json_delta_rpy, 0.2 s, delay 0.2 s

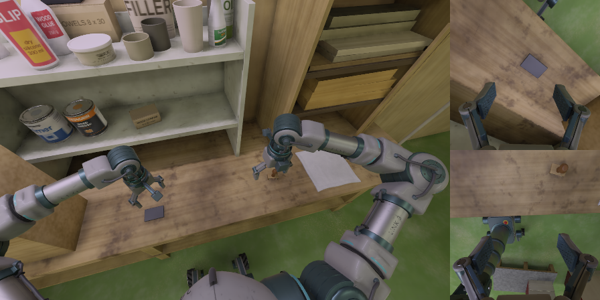R 376 -252 242, 0 0 -100, 0 -100 0, 96. L 435 178 173, 0 0 -100, -58 81 0, 88. Base. Head -14 51. Camera 108 -20 779, 60 -15 -78, -25 -97 0

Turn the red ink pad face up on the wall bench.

{"left": {"position": {"x": 0.8, "y": 8.8, "z": -21.4}, "rotation": {"roll": 0.1, "pitch": 0.1, "yaw": 7.8}}}
